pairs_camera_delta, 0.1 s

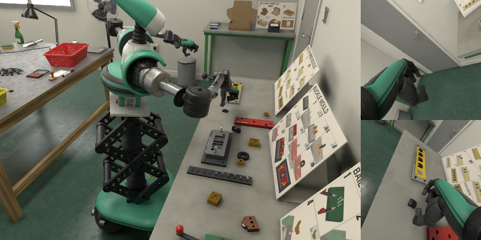R 238 -82 1477, 1 86 52, 57 -43 70, 24, tips 17 20 107, 17 74 107, 7 43 74, -10 40 66, -21 39 59. L 80 -444 1923, 31 61 73, -88 47 -1, 14, tips 17 -27 106, 17 -67 108, 6 -44 74, -10 -40 66, -21 -39 60. Base. Camera 731, -1 -86 -51

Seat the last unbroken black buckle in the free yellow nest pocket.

R: position x=+0 y=+2 z=+1 grip=+1 thumb thumb_x=+0 thumb_y=+0 thumb_z=+0 index index_x=+0 index_y=+0 index_z=+0 middle middle_x=+0 middle_y=+0 middle_z=+0 ring ring_x=-1 ring_y=+0 ring_z=+0 little little_x=+0 little_y=+0 little_z=-1 | L: position x=+0 y=+0 z=+0 grip=+1 thumb thumb_x=+0 thumb_y=+0 thumb_z=+0 index index_x=+0 index_y=-1 index_z=+0 middle middle_x=+0 middle_y=+0 middle_z=-1 ring ring_x=+0 ring_y=+0 ring_z=+0 little little_x=+0 little_y=+0 little_z=+0
